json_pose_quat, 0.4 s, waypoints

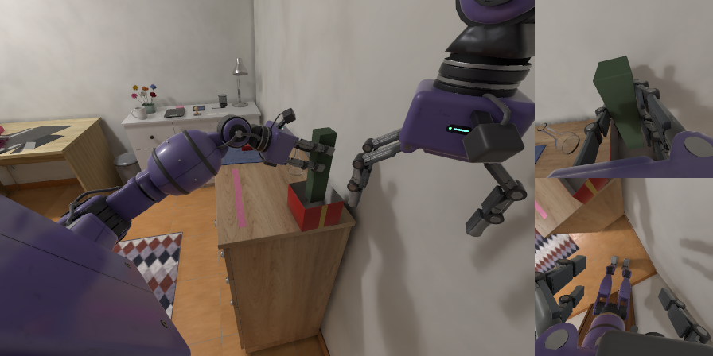R 414 2 315, 0 0 -100, 0 -100 0, 128. L 645 222 234, 70 -60 -39, -65 -76 0, 41. Camera 113 48 531, 69 44 -57, 54 -84 0
{"right": {"position": [0.414, 0.002, 0.315], "rotation": [0.000, -1.000, 0.000, -0.001], "gripper": 0.128}, "left": {"position": [0.645, 0.222, 0.234], "rotation": [0.192, 0.781, -0.290, 0.518], "gripper": 0.041}}

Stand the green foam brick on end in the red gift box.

{"left": {"position": [0.645, 0.221, 0.179], "rotation": [0.191, 0.783, -0.291, 0.516], "gripper": 0.037}}
